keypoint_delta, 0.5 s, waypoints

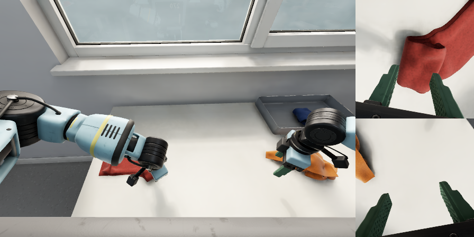R 357 477 216, 0 100 0, -49 0 -87, 70. L -96 557 230, -14 97 19, -55 -23 80, 46. Base. Head 0 48. Camera 1379, 0 74 67, 100 0 0

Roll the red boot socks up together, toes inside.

R500500500500500500500500500 L501535498501500499500500499 B500500500 E500500
